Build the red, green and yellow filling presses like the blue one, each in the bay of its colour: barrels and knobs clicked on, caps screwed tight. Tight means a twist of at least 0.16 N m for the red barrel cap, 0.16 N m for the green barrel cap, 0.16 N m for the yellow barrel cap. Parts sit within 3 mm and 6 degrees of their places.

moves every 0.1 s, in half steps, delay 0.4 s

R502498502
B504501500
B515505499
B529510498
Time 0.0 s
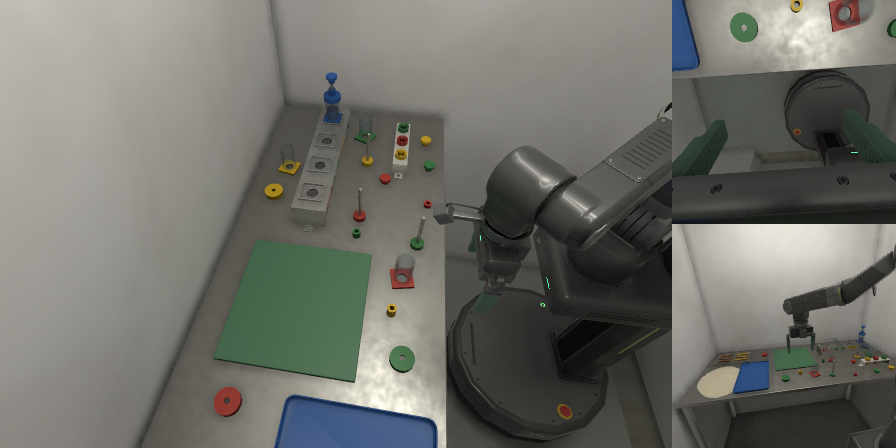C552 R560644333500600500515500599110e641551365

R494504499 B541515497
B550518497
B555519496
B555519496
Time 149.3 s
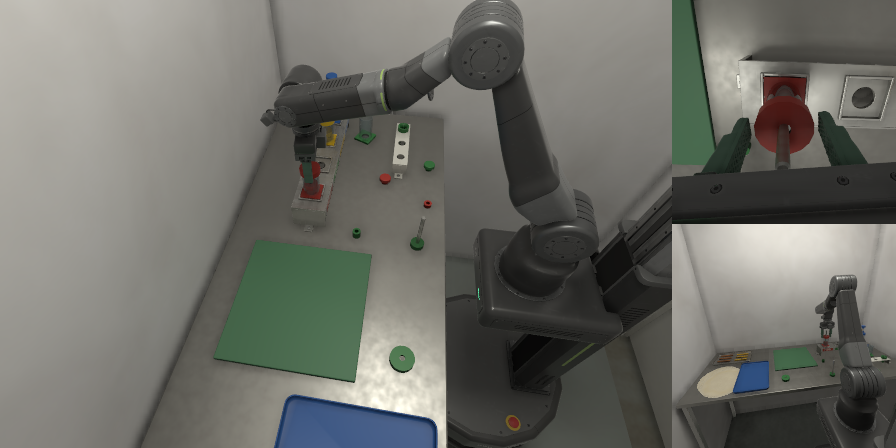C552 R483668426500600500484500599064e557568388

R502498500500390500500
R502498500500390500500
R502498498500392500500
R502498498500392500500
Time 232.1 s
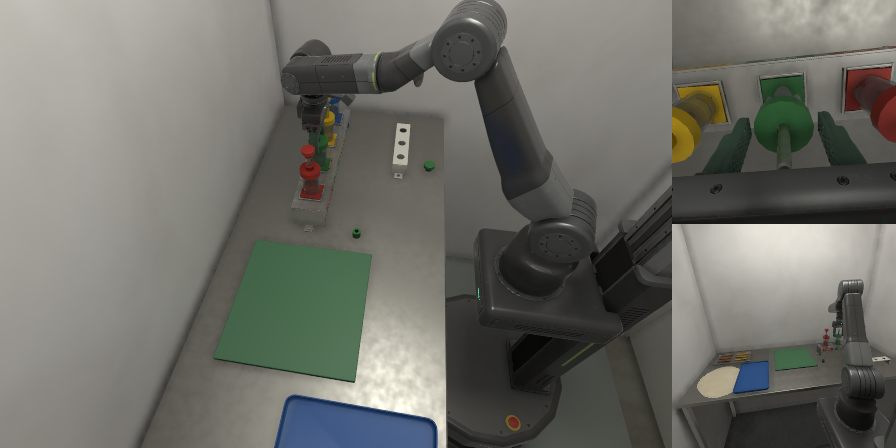C552 R487668454501600500501500400063e555574402

R502498498500402500500
R502498498500406500500
R502498498500418500500
R502498498500434500495
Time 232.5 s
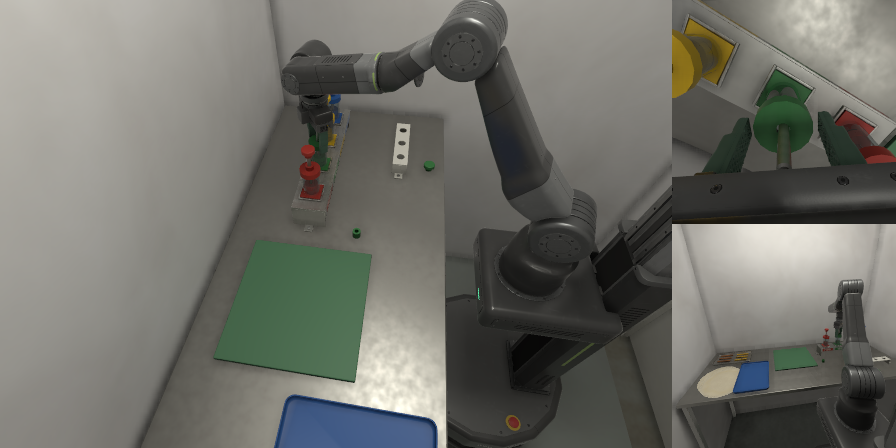C552 R487668453500600500559500420063e555573402

R500498498500462500500
hold
hold
R502498498500500500495
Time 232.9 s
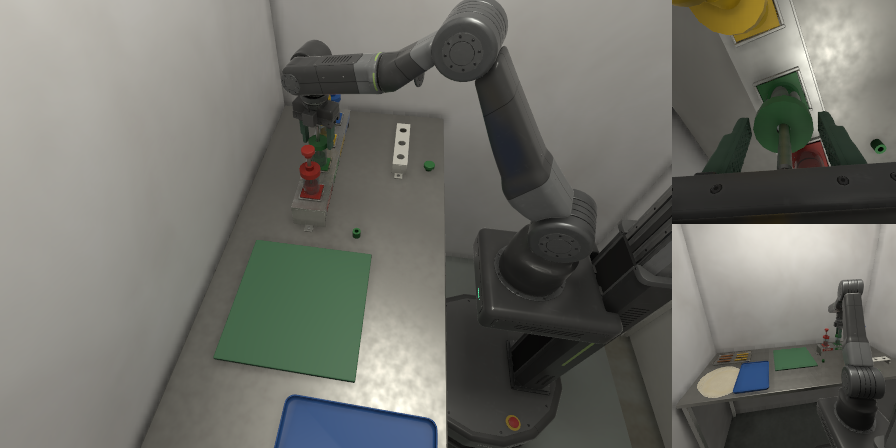C552 R487668454500600500595500469063e555573402

hold
R502498498500500500495
hold
R502498498502504500500
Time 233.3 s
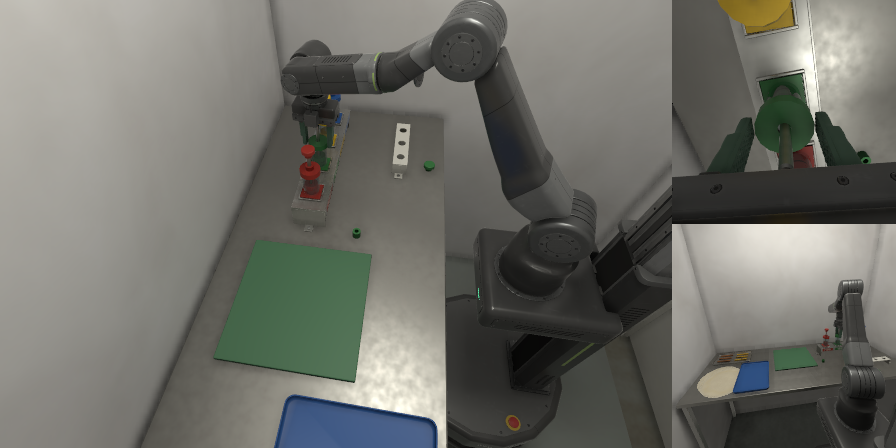C552 R487668453500600500597499474053e555574402

R502498498502522500500
R502498498500544500500
R502498498500564502500
R502498498500578502500
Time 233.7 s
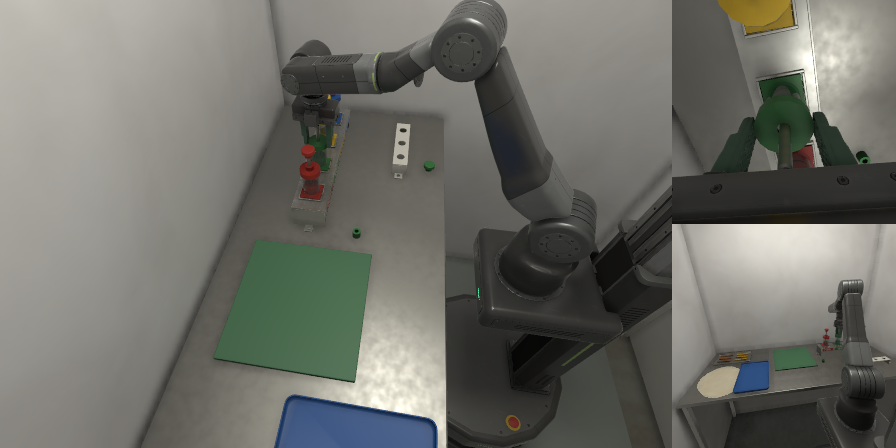C552 R487668453500600500596500473053e555573402

R502498498500582500500
R502498498500582500500
R502498498500572500500
R502498498500558500500
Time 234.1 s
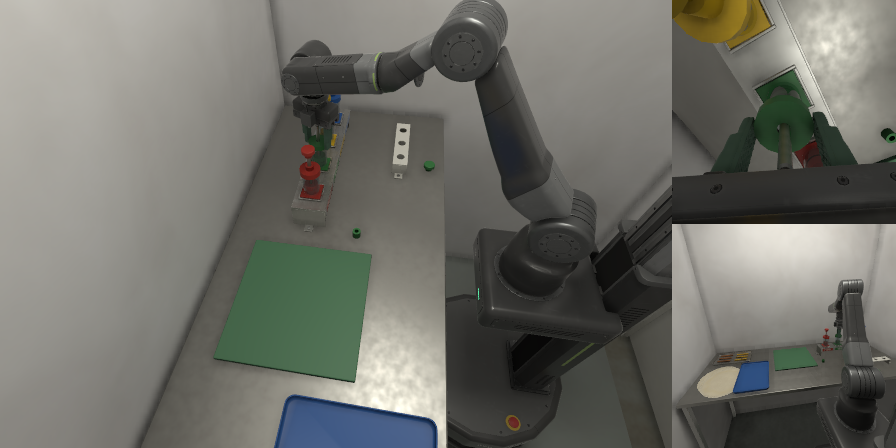C552 R487668454500600500575500434053e555573402

R502498498500534500505
hold
R502498498500506500500
hold
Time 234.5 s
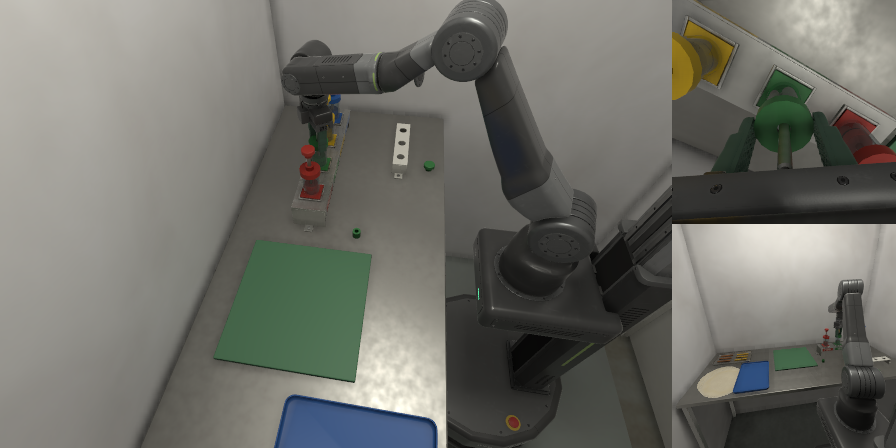C552 R487668454500600500534500406054e555573402

hold
hold
hold
R502498498500502500517
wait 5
R500490498500502500500
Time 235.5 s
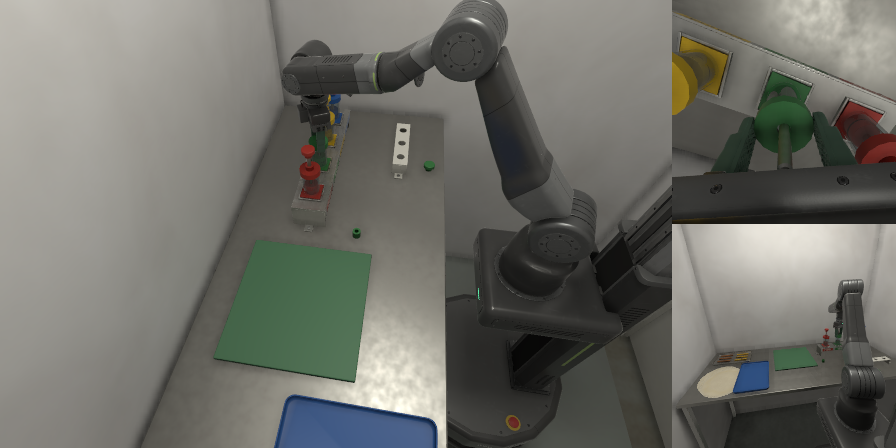C552 R487668454500600500529500404053e555573402

R500474498
R503452496
R503428496
R503420493
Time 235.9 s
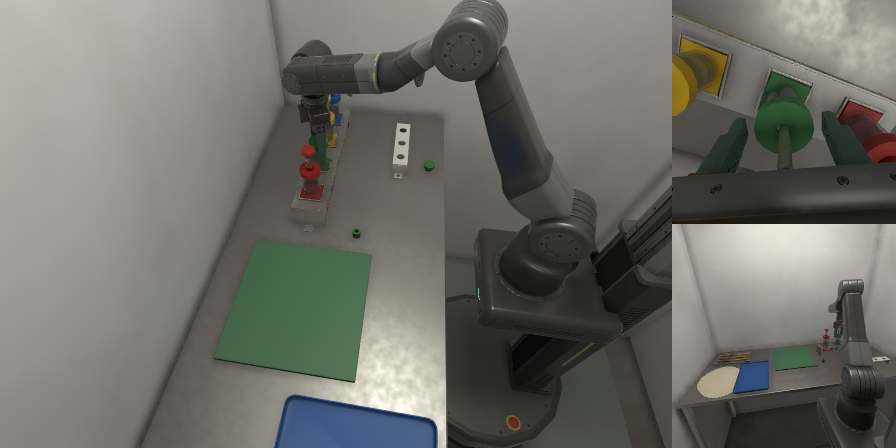C552 R487668454500600500528500404070e556573402

R509426485
R518444467500486500495
R529458444500460500500
R533472433500440500500
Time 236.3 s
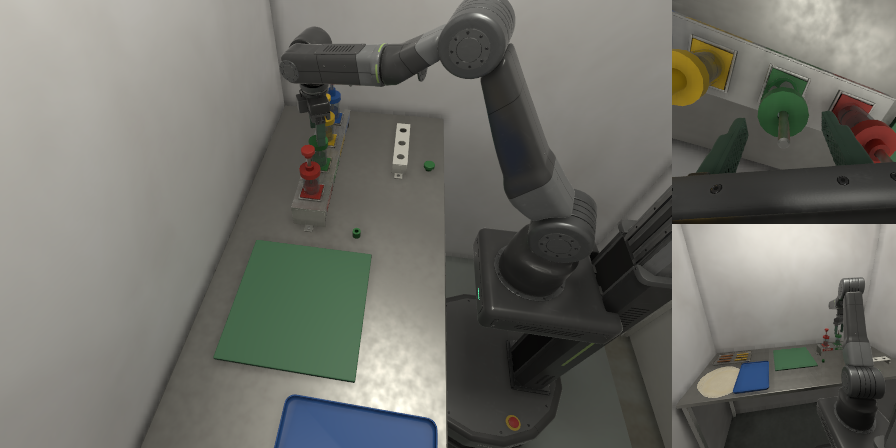C552 R487656453500600500527500404070e559570400

R532480437500430500500
R529488444500428500500
R526494448500426500495
R526498450500426500500
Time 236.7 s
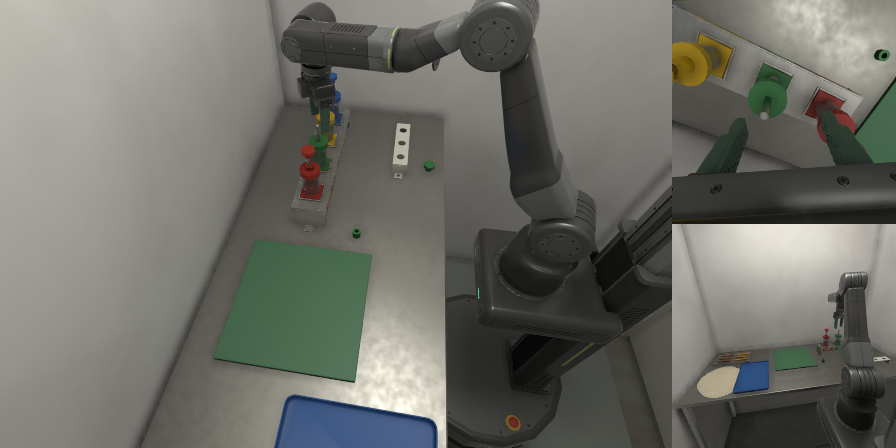C552 R492645445500600500546500411070e567563393

R526502450500426500495
R527508452500426498500
R525514452500426498495
R526522450498426500500
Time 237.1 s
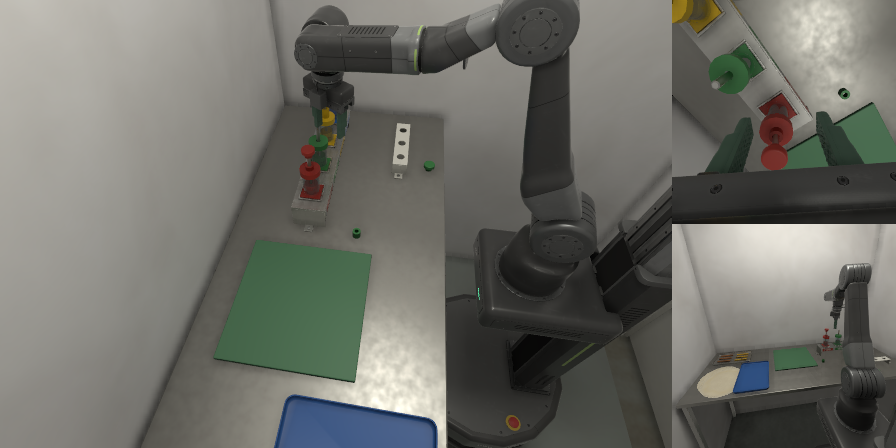C552 R497643433500600500585501448060e575558387

R526532448498424500495
R531546445500426500500
R532558439500426500497
R532570437500436500500
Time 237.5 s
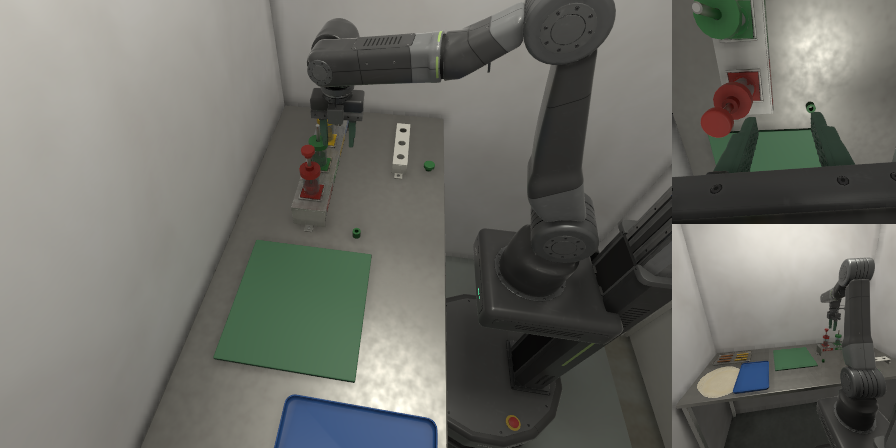C552 R502646422500600501600500501050e581555382

R529580440500456500500
R524590458500478500500
R512598480498492500500
R503600494
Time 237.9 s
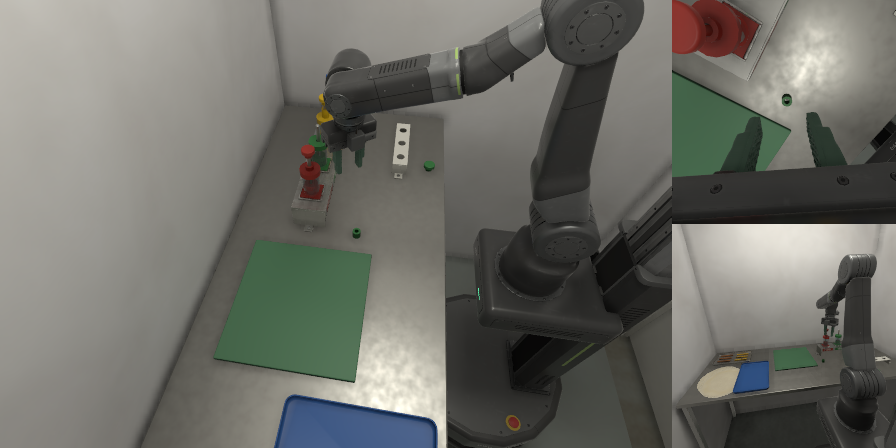C552 R509657410500600500584500554042e583554378

R502598498
R502582498
R502556500
R502530500
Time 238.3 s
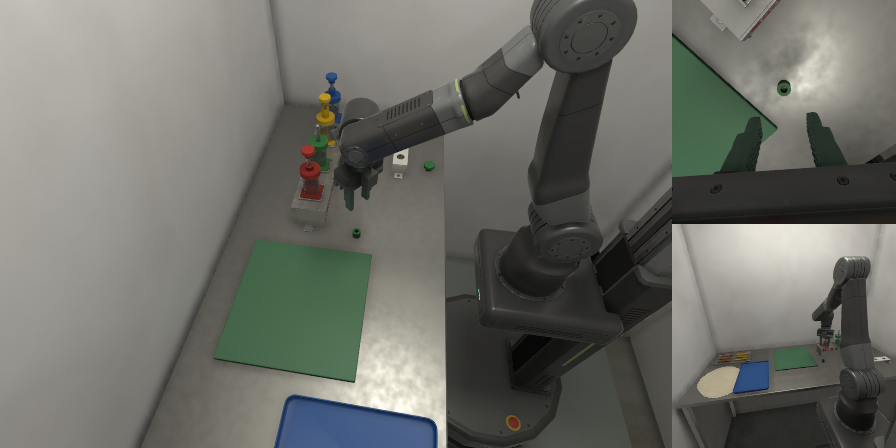C552 R512678403500600500575500566042e574558378

R502510500
hold
hold
hold
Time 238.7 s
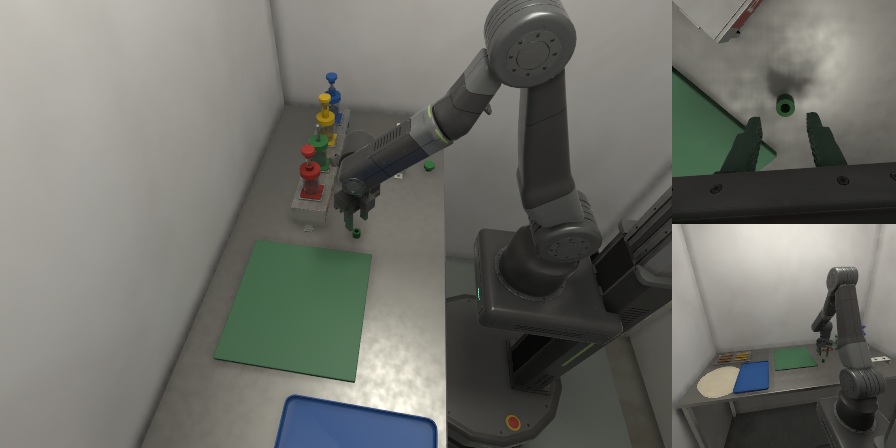C552 R512693403501600500575500566042e564562379

R502510500
R502522500
R502534500
R502538500
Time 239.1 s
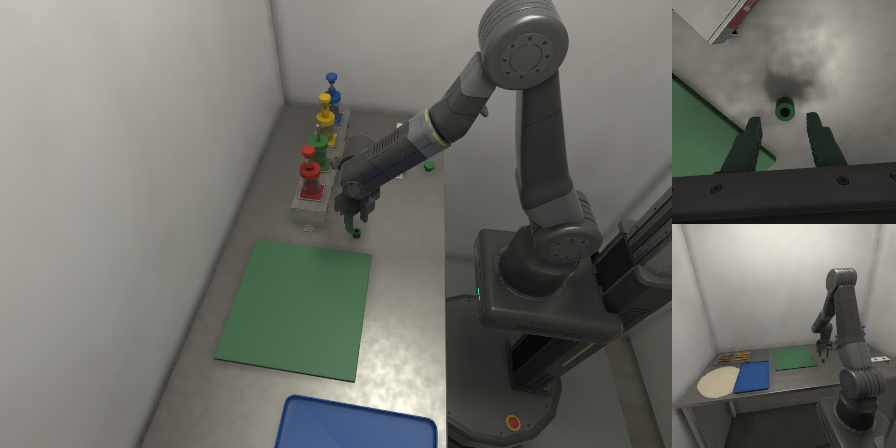C552 R512694403500600500575500566042e564563379

R504534499
R502524498
hold
R502502500
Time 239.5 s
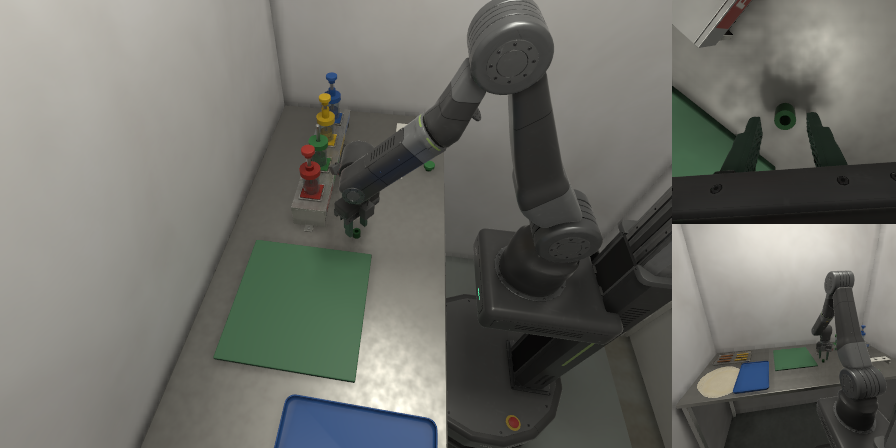C552 R512701403500600500575500566042e559566380

R502498500500500500460
R502498500500500500460
R502498500502500500460
hold
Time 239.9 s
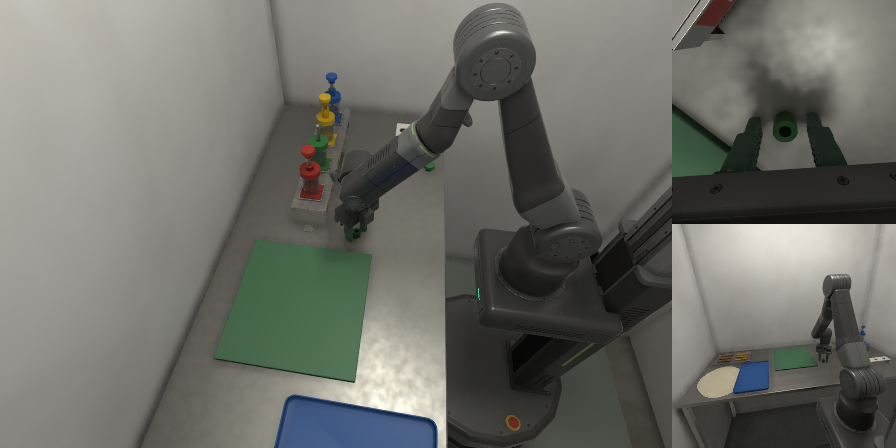C552 R512704403500600500575500566042e557567380

hold
R500500498500500502477
hold
hold
R502500500
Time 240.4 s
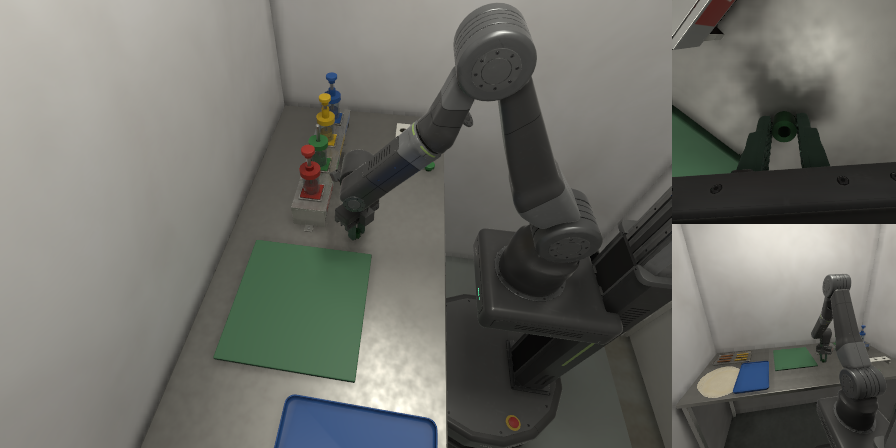C552 R512704403500600500575500566020e557567380

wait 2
R502482500
R502462502
R498432510
R490410521
R483394536500494498500
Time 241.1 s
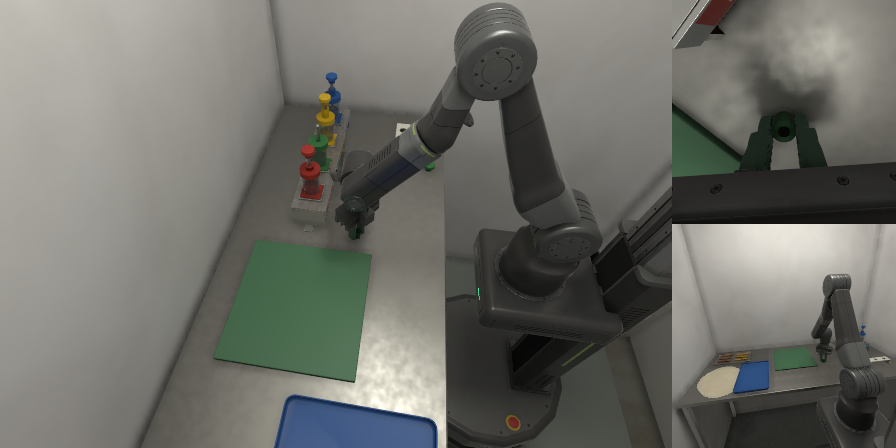C552 R512704403500600500575500566020e558567380

R477388549500486498500
R473386556500480500500
R473390558500476500500
R475406556500474500500
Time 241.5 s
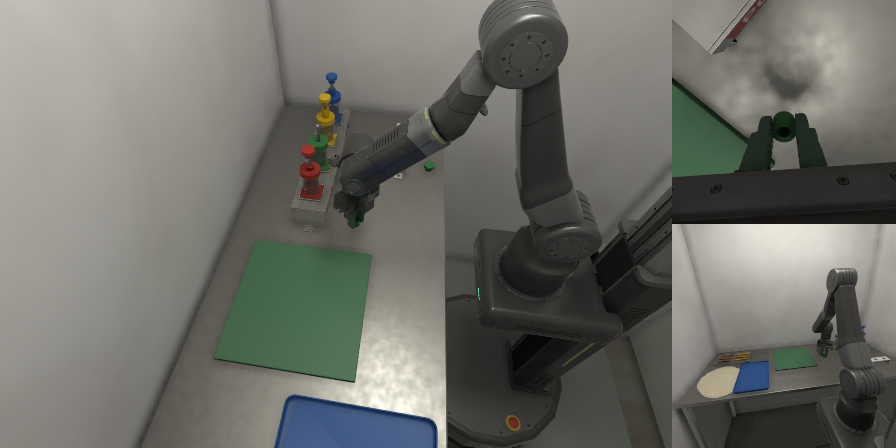C552 R511688406499600500574500567020e569560380

R476422552500474500500
R476438551500476500500
R476448552500474500500
R465454569502464500500
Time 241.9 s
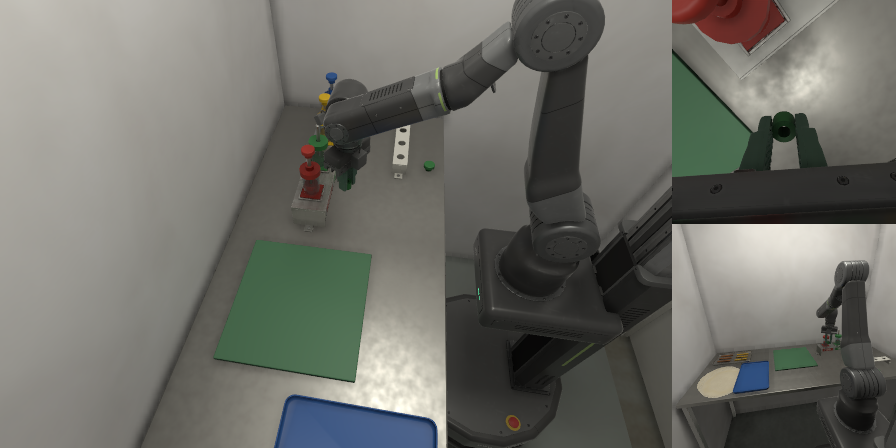C552 R504662420500600500561500579020e576557383

R457460590502454500500
R453470597500456500500
R457480590500466500500
R469488566502480500500
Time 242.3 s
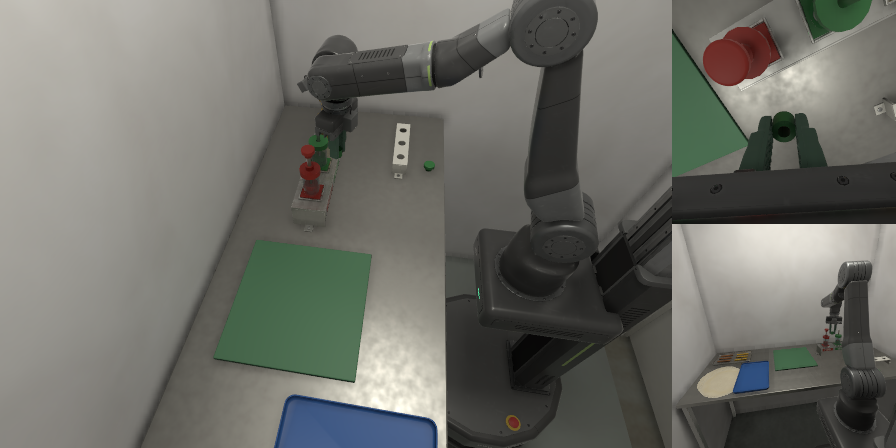C552 R499651430500600500546500589020e573559388

R482492541502492500500
R492494519
hold
hold
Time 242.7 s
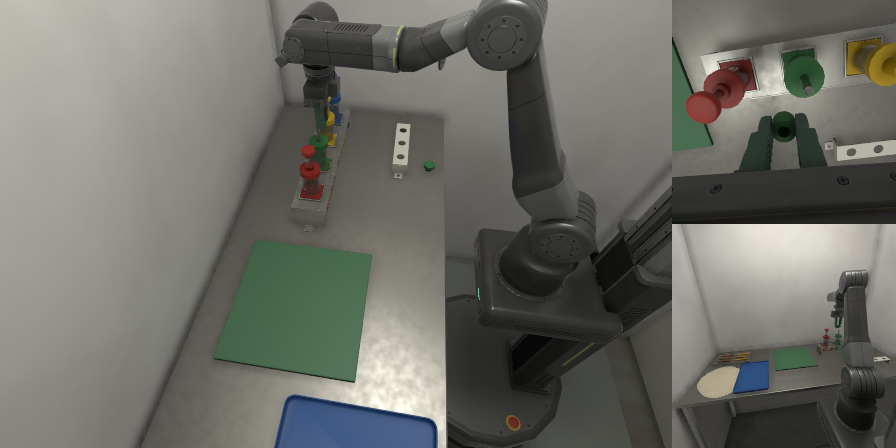C552 R489645450500600499519500598020e562567398

hold
hold
R503516496
R505532497
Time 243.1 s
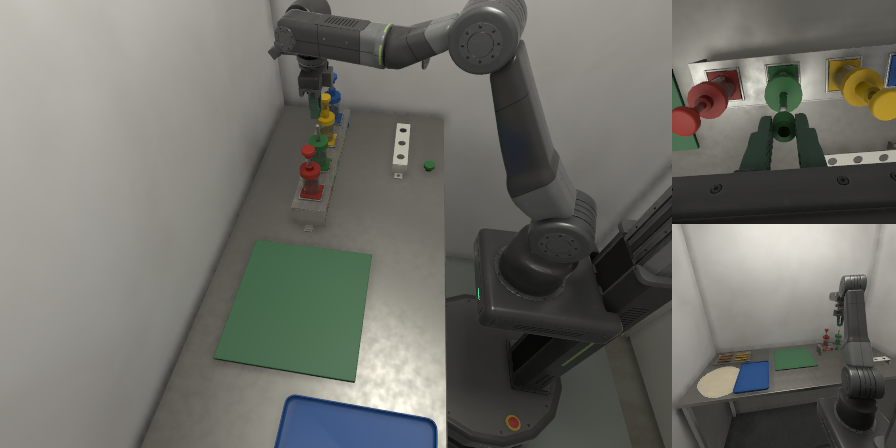C552 R487645454500600500517500599020e561569399

R503530496
R502518498
R502514498
R502516498
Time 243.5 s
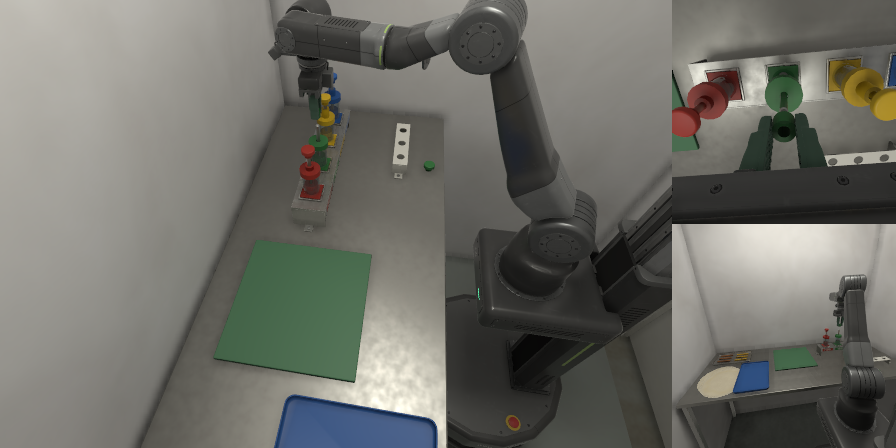C552 R488648454500600500517500599020e560569400

R500522498
R502528498
R502538498
R502542498
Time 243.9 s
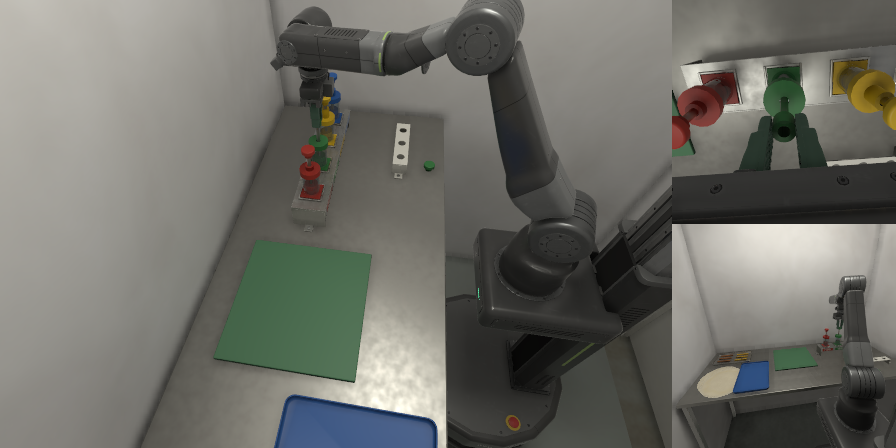C552 R488652454500600500517500599020e559570400

R500536498
R502524498
R502512498
hold
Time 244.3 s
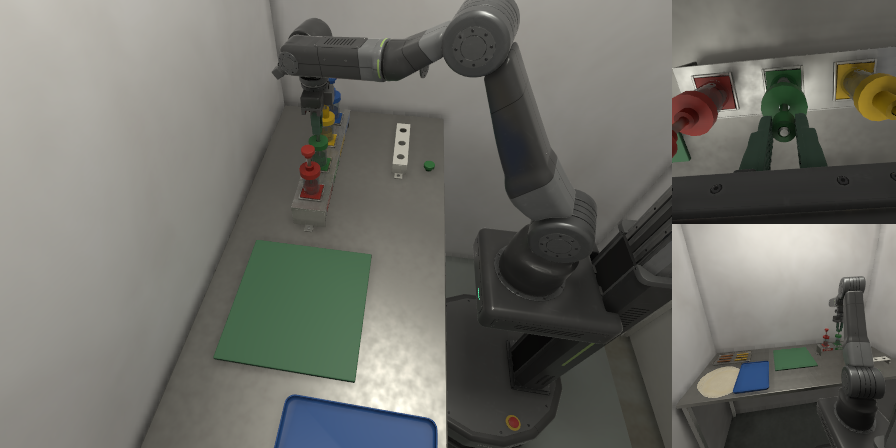C552 R487660454500600500517500599020e558571401

hold
hold
R500498498500500500518
hold
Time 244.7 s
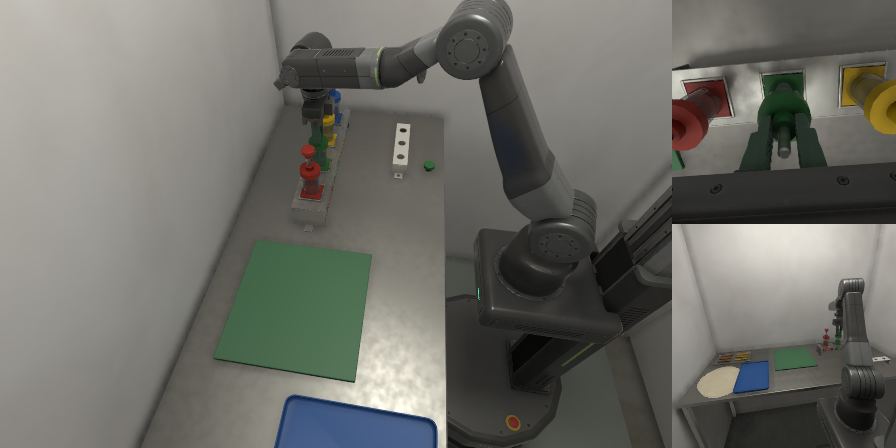C552 R488664454500600500517500599020e557572401

hold
hold
hold
hold
R502488498
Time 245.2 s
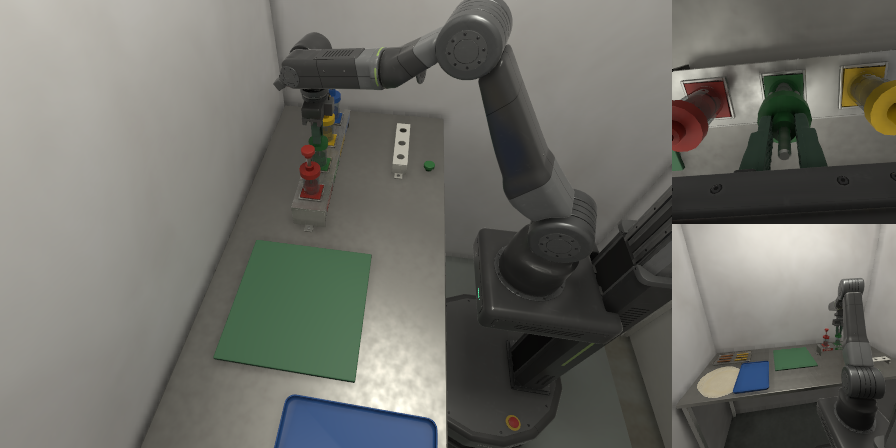C552 R487664454500600500517500599026e557572401

R502472498
R502452498
R502432498
R520440500500500500516
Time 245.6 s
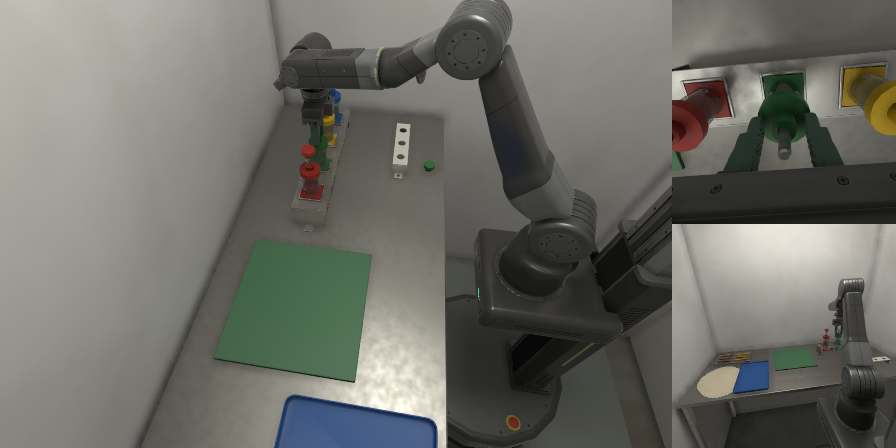C552 R487663454500600500517500599038e557572401

R548470505
R575506510
R597536514500498500500
R609554514
